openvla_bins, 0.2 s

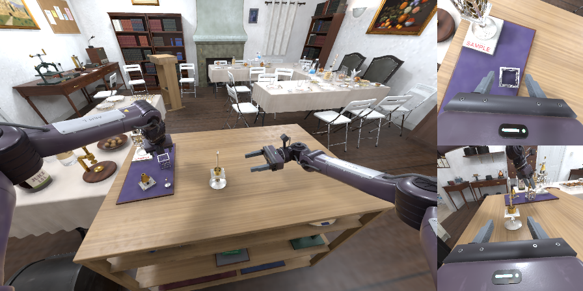R 136 71 624, -98 21 1, -12 -60 79, 74. L -276 32 706, -20 42 88, 91 -25 33, 68. Base. Camera 557, 0 -80 -61

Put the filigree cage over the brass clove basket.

128 128 128 128 128 128 172 128 133 132 128 127 127 157 128 128 128
